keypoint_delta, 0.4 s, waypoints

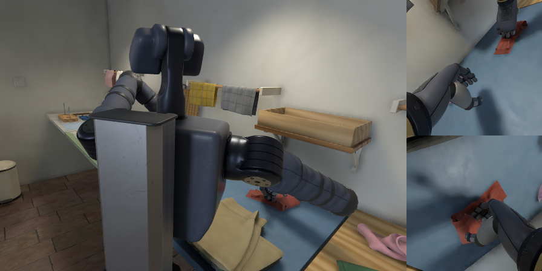R 362 513 879, 74 67 -10, -56 69 45, 44, tips 15 17 124, 21 77 125, 4 75 125, -13 76 122, -28 77 110. L 46 453 1030, 17 98 6, -92 18 -36, 40, tips 15 -19 124, 21 -74 126, 4 -74 125, -12 -75 122, -28 -77 109. Base. Camera 556, 1 27 96, 100 -5 0

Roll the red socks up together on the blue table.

R506493496502496497497502501t500499500i500500500m500502500r501502499l501502499 L500500500496501498504499501t500500500i500500500m500500500r500499500l500500500 B500500500
